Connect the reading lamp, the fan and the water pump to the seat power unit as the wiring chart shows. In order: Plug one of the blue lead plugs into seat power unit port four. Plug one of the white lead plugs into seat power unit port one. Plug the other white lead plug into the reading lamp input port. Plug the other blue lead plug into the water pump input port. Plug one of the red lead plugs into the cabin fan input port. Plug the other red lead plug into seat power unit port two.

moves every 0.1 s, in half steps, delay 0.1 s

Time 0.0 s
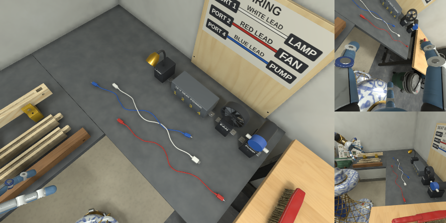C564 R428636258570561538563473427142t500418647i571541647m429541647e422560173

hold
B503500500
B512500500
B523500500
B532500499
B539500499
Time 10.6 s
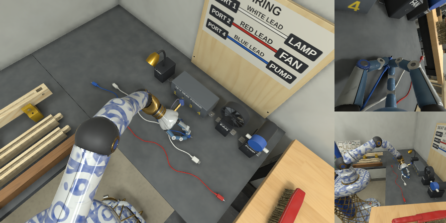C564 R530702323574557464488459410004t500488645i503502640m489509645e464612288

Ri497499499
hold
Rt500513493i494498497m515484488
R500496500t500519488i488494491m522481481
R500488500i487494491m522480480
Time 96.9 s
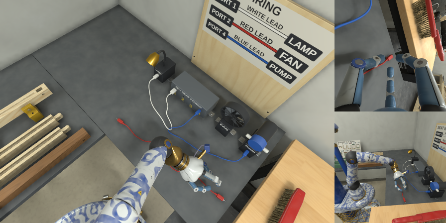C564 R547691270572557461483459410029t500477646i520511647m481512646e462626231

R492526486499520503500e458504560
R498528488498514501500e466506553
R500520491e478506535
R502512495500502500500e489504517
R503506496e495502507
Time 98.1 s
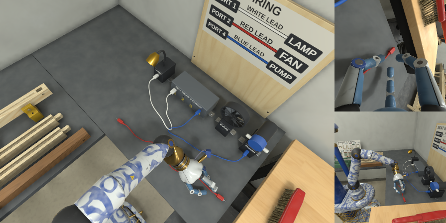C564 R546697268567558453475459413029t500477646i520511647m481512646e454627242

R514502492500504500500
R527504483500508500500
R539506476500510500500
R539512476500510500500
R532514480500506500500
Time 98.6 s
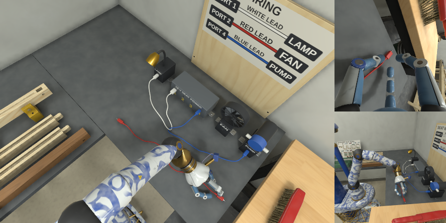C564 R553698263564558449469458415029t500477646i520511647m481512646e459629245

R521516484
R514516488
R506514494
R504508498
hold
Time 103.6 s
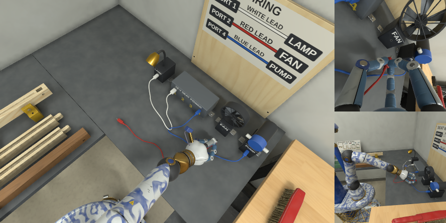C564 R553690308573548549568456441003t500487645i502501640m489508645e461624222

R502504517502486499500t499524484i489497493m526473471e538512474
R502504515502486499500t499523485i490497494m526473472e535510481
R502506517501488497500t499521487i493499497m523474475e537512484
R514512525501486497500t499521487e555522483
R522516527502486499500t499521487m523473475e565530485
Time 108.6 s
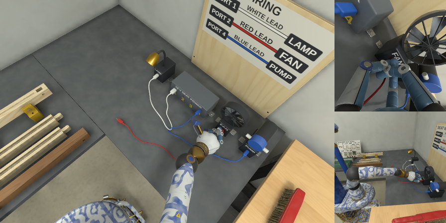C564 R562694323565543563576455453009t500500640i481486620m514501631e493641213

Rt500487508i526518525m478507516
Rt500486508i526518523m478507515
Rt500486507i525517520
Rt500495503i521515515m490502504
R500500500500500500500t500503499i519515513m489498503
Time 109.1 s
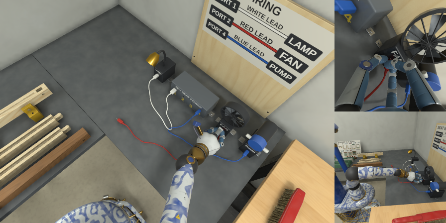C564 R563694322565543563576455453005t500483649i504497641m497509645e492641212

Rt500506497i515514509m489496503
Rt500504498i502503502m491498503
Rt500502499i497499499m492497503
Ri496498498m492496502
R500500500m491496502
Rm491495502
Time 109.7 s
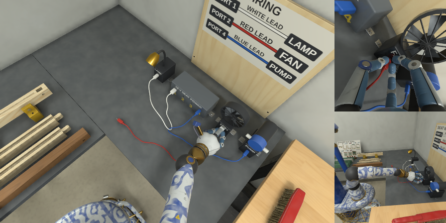C564 R563694322565543563576455453008t500488647i511506647m493509646e492640212

Rt500501499m491494502
Rm491493502
Rm490493502
Rt500494500i505503500m485496502
Rt500487500i510505500m478500501
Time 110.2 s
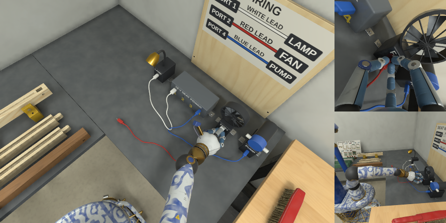C564 R563693322565543563575455453007t500489646i510506646m491507647e492640212

Ri509505500m477501501
Rt500494500m478501501
Rm493503500
Rm507503499
R499500498i502501501m511503500
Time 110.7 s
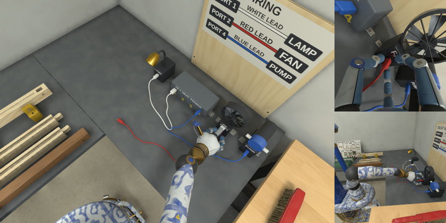C564 R563694322565543563576455453035t500477646i518511646m469509647e492640212

R495500496m510501500
R486498487m505500500
R474494473
R465490465e480488461
R461490462e486494453
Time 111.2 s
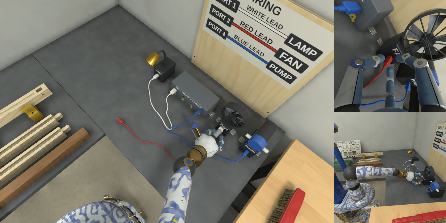C564 R559693318565543563576455453030t500477646i520511647m480511647e489638207

R469492469e493500458
R481494483e499504473
R493498492e504506486
R498500496
hold
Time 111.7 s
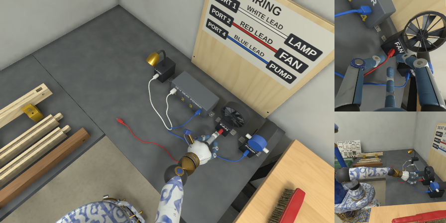C564 R553692313565543562576455453030t500477646i520511647m480511647e488639200

R497500499
hold
hold
hold
hold
R505500504
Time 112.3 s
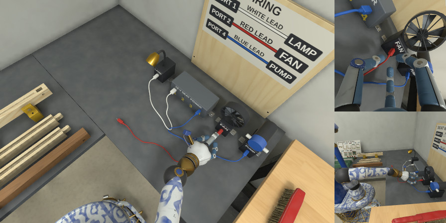C564 R553692312565543563576455453030t500477646i520511647m480511647e488638200

R511500508
R521502518499500503500
R532504526497502504500
R534508529497502504500
R528512526
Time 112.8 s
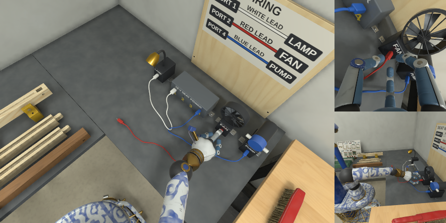C564 R559693317564546561576456453030t500477646i520511647m480511647e492640206

R520516519
R514516513
R508512507
R505506504
hold
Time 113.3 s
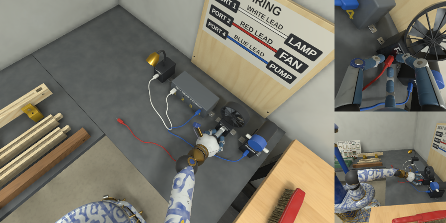C564 R563696321564546561576456453030t500477646i520512647m480511647e496644209

hold
R500500500
hold
Rt500502501i497498500m503499500
Rt500508501i492495500m508496500
Rt500508500i494497499m506497499
Rt500510496i487493494m513493494
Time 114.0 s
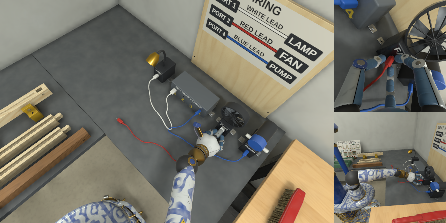C564 R563696321564546561576456453019t500482648i515508647m485509647e496644209

Rt500518489i477487484m523487484
Rt500527481i468481472m532481472
Rt500528480i467480469m532480470
Rm529479473
Rt500526482i468484471m527478474
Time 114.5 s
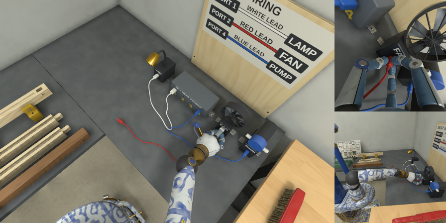C564 R563696321565545562576456452008t500487644i511505644m492509643e496644209

Rm526477474
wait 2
R499504498
R500504500i468484471m526476473
R504506503
R506508506
R510510510i468485472m526475474
R513512511
R513512511
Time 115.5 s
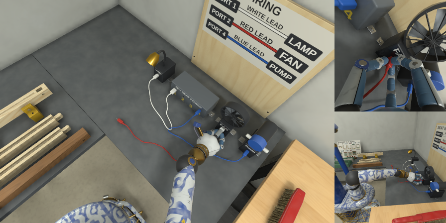C564 R564696322565545562576456452008t500486644i510504643m491508643e497645210

R509514509i470484473m530480472
R507512505
R504512503
hold
hold
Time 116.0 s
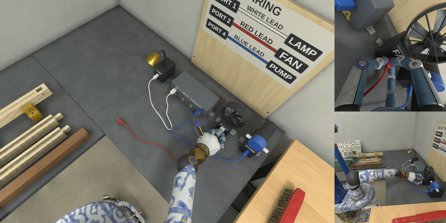C564 R564696322565544562576456452007t500487644i509504642m492509643e498646210

R501502502500500500500
hold
hold
hold
R500500500500500500500
hold
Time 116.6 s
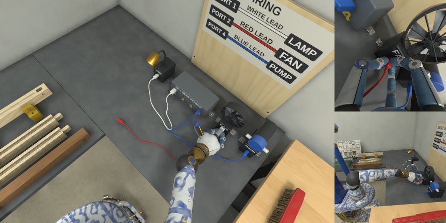C564 R564696322565544562576456452006t500487644i508504642m492509643e498646209

hold
hold
R500500500500500500500i472485475
hold
hold
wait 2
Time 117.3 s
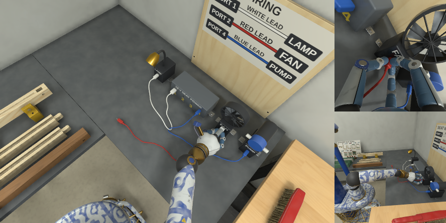C564 R564695322565543562575456452006t500487644i507503642m492509643e498646209

R503504501498500501500t500515492i483491488m517486487
R505510502497500504500t500501499i498499499m502498499
R508514502496500505500t500499500i501500500m499500500
Rt500499500i501501500m499501500
Rt500499500i501501500m498501500
Rt500498500i500501500m498501500
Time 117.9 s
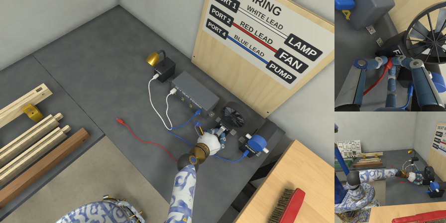C564 R564696322565545562576456452012t500484645i511505643m490510644e498646210

R503506501i500501500m497501500
Rt500498499i499500499m498501500
Rm499500500
hold
R500502500t500502500
R498502496i497499499
R491498489499500503500i496499499
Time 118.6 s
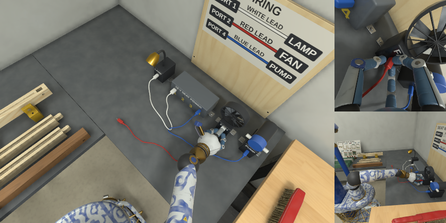C564 R564697322565546561576456452017t500482644i513506643m488511644e498646210

R479492479496500505500
R468484467489498509500i496499498
R460476456484496516500
R460474460483494519500t500498501i505503502m497500501
R473482476487494514500t500496502i508504504m495500502
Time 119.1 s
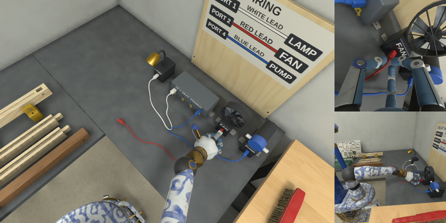C564 R557694314560555558580459457013t500483644i509506642m488511644e487636206

R487492489491496509500t500496502i508505504m494500502
R494496494t500497502i506503503m495501502
Rt500498501
Ri502501501
Rt500499500m499500500
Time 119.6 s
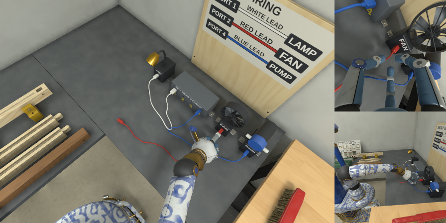C564 R554692312555562556583461461028t500477647i519511647m481512646e487637204

hold
hold
Rm499500500
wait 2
R491496500500494500500
R479492503500486500500
R454484507500472500500
R431476511500458500500
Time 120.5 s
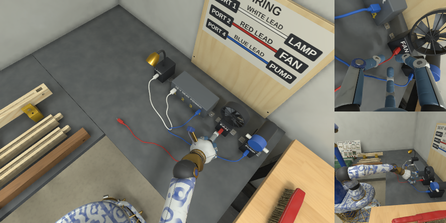C564 R549691313549562562587461470029t500477647i519511647m480512646e488638200

R417470511502448499500
R412468514503444501500e563580445
R412472514503442501500
R412478514503442501500
R410486515503442501500
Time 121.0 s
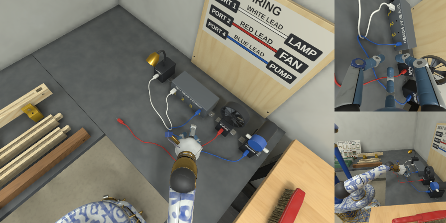C564 R525684317515561578591461513029t500477647i519511647m480512646e501656189

R409494518503440501500
R410500520503440501500
R410502520501442502500e552574549
R408508519501442502500e546568559
R409516521501440502500
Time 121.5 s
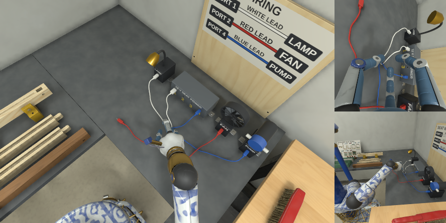C564 R501683322474559576573460556029t500477647i519511647m480512646e514673197

R409524521501440502500
R409530521501442502500
R410532523503444501500
R503504501500500500500
hold
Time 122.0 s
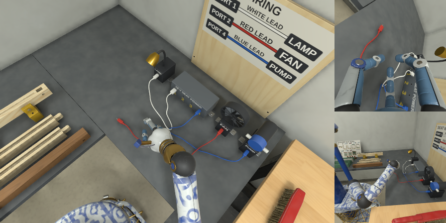C564 R489686323456559568557460571029t500477647i519511647m480512646e518679206

hold
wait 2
R503500501500500500500
Re495488496
Re493480492
R500498500
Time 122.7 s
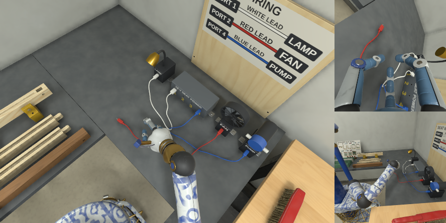C564 R489686324456559568557460572029t500477647i519511647m480512646e517678205

hold
hold
hold
hold
Re495488496
R498500501e478450485
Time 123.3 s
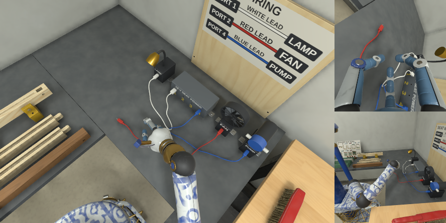C564 R489686324456559568557460572029t500477647i519511647m480512646e516676204

Re461416478
Re448404481
Re444406490
R500500500e440412499
Re438418507
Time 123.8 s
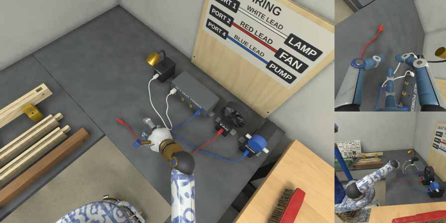C564 R489686324456559568557460572029t500477647i519511647m480512646e504653201

Re435426515
R498500501e432430522
Re431436529
R498502501499500498500e429440537
Re428446544
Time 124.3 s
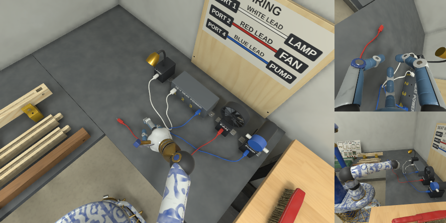C564 R489686323457559568557460571029t500477647i519511647m480512646e486635207

Re429454549
Re434462550
Re456478536
hold
hold
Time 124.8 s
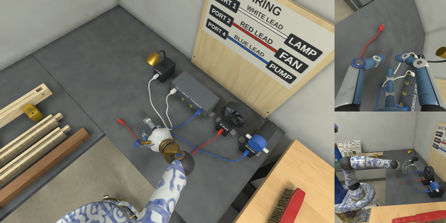C564 R489686324457559568557460571029t500477647i519511647m480512646e472627216

hold
hold
R495502503500496500500
R487508505500492500500
R471516509501482502500
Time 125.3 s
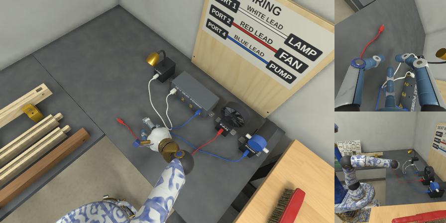C564 R488687324455559567555460573029t500477647i519511647m480512646e474628216

R454524512501474502500
R446530514503470501500
R442532516502468499500
R444530515500468500500
R449528515500470500500
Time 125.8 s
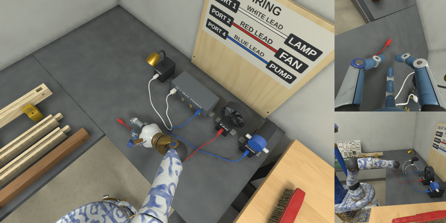C564 R474694327438558553535459584029t500477647i519511647m480512646e483634222

R465518510501478502500
R481510506501488502500
R491504500
R496502500500498500500
hold
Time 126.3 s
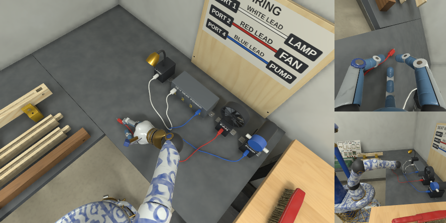C564 R468697329432557546525459588029t500477647i519511647m480512646e486637226

hold
R500498500
hold
hold
R500500500
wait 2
R496502505
R490504510500502500500
R478508522500506500500
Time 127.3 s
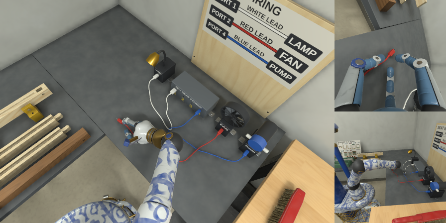C564 R468697329432557546525459588029t500477647i519511647m480512646e486637227

R465512531500510500500
R463518532500508500500
R471520525500506500500
R482520517
R485518510
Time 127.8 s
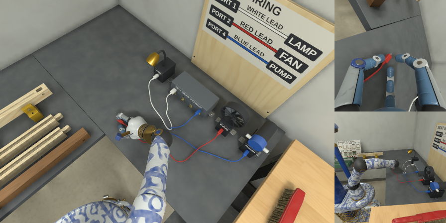C564 R460701336435557550531459586029t500477647i519511647m480512646e486637231

R494512506
R496506502
hold
R499504503
Rt500497501
hold
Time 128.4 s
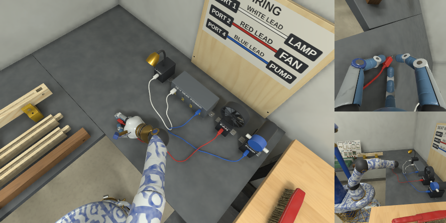C564 R459703337435557550531459586028t500479646i519511647m481512647e486638232

Rm499499501
Rt500496501
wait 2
R500504500t500502501i496498500m504497500
R497506499t500508501
Rt500503501i495498500m504497500
R500504500t500504501i495497500m504497500
R500504500t500503498i494497497m505496497
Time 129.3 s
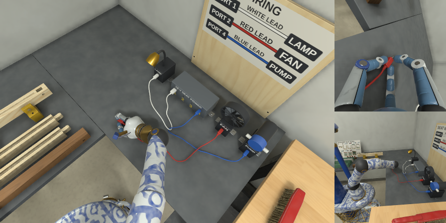C564 R459704337435557550531459586017t500485646i514509647m486509647e486638232

Rt500514493i482490489m518489489
Rt500522486i474485479m527483478
Rt500518490i482489487m522484484
R500494500t500512494i494495496m515486489
R502488499t500513493i492495495m517484487
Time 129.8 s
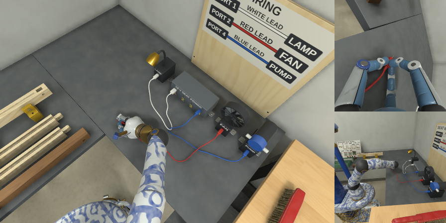C564 R458704337435557550531459586004t500488645i504503640m490510645e486638232

Rt500512493i494496496m515485488
Rt500512494i496497498m513486490
Rt500511494i496498498
Rm513485490
R500498500t500514493i494496496m515484488
R500494500t500519489i488493491m521480482
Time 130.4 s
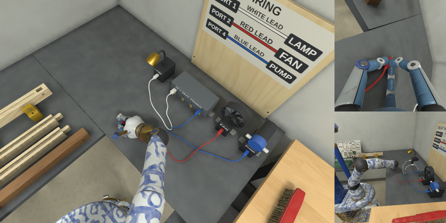C564 R459703337435557550531459586005t500487645i504502641m489509645e486637231

R500486500500502500500t500520488i487493490m522480481
R503464501502510499500m523480480
R510442501502520499500
R527440503503534501500i489494491m522479480
R543450508504544503500t500521486i487493490m524478478
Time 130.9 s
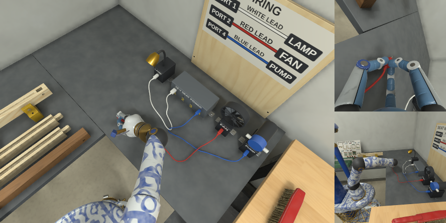C564 R460694338441557557539458582003t500488645i502502640m489509645e478631226

R554460511505552502500t500524484i484491487m527476474
R558466514504554500500t500520488i489494492m522479480
R562472516504554500500t500522486i486492489m526477476
R562478516507554501500t500525483i483490486m529475472
R562488516507556501500t499528480i480489482m531474467
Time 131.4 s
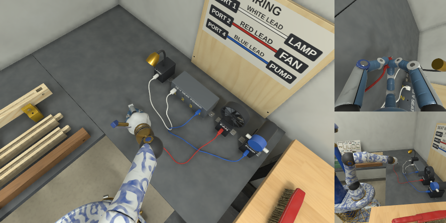C564 R476684342473554580572456554003t500488645i502502640m489508645e463624220

R562496516504556500500
R562500516504556500500i481489483
R562504516504556500500t499528480
R560510517504556500500
R559518520504556500500
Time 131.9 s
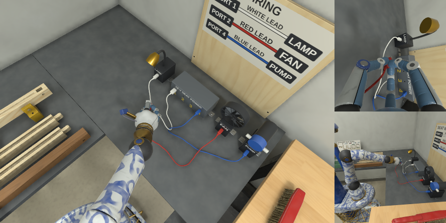C564 R494684346515550585588455511003t500488645i502502640m489508645e457623223

R559524520506556499500t499528480i482490484m531473467
R559528520504556500500
R561532519504554500500
R554532523503550501500
R547528527502538499500t499528479i482490485m531473466
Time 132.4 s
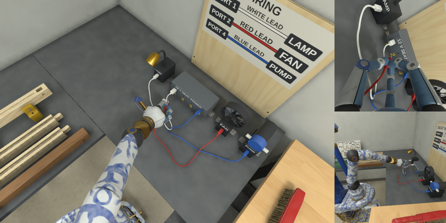C564 R510690351553547571583456467003t500488645i502502640m489508645e464627236

R534526529502526499500
R521518521502514499500t500528481i477486478m535478468
R509510513
R503504505500502500500t500526483i480488481m532479471
R502502504t500518489i492493493m519480482
